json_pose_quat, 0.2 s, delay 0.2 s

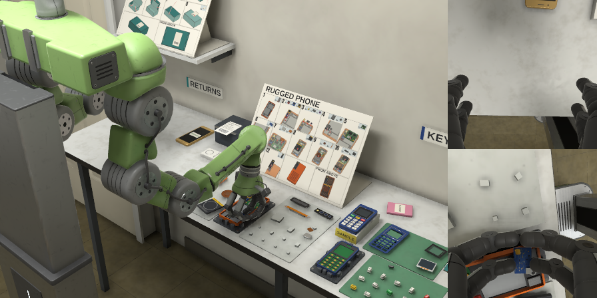R 428 -197 33, -17 -1 -99, -97 17 17, 0, tips 18 -10 128, 18 5 127, -18 16 131, -18 -16 131. L 531 357 164, 0 0 -100, 0 -100 0, 126, tips 18 74 147, 18 -74 147, -18 -74 147, -18 74 147. Base. Camera -617 -1088 1077, 63 59 -50, 66 -75 -3
{"right": {"position": [0.428, -0.197, 0.033], "rotation": [0.069, 0.642, -0.762, -0.052], "gripper": 0.000, "thumb": [0.018, -0.010, 0.128], "index": [0.018, 0.005, 0.127], "middle": [-0.018, 0.016, 0.131], "ring": [-0.018, -0.016, 0.131]}, "left": {"position": [0.531, 0.357, 0.164], "rotation": [0.000, -1.000, 0.000, 0.001], "gripper": 0.126, "thumb": [0.018, 0.074, 0.147], "index": [0.018, -0.074, 0.147], "middle": [-0.018, -0.074, 0.147], "ring": [-0.018, 0.074, 0.147]}, "base": [0.000, 0.000, 0.000]}

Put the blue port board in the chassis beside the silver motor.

{"right": {"position": [0.421, -0.183, 0.027], "rotation": [0.077, 0.707, -0.701, -0.058], "index": [0.018, 0.005, 0.126], "middle": [-0.018, 0.005, 0.127], "ring": [-0.018, -0.006, 0.126]}, "left": {"position": [0.532, 0.357, 0.164]}}
